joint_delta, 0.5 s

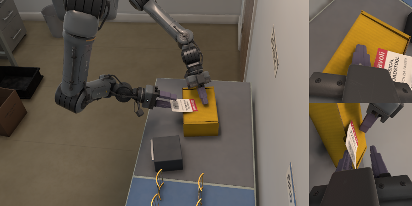R joints -22 11 -65 77 69 8 -66, 248 -79 130, 95 -4 -31, 31 -1 95, 40. L joints 14 18 -56 75 -28 -13 13, 388 -68 103, 23 -71 -66, -95 -30 0, 0. Torso joints 657. Base. Camera 251 -1068 1142, -6 70 -72, 100 -1 -9

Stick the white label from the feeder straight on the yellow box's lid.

R406553525599499549469510 L445530487565538477488501 B500500500
